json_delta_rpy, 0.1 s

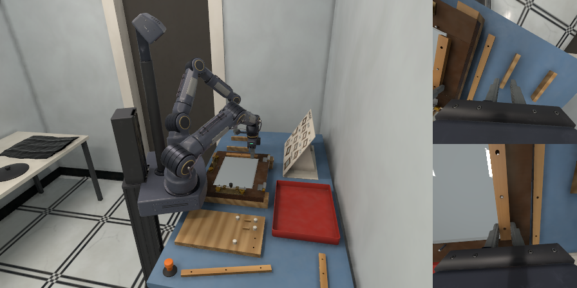R 475 223 88, 1 0 -100, 36 93 1, 23. L 412 440 152, 1 0 -100, 1 100 0, 24. Base. Camera 122 -1209 907, 9 89 -45, 99 -12 -5

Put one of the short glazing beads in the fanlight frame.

{"right": {"position": {"x": 0.0, "y": 0.0, "z": -1.9}, "grip": 0.10}}
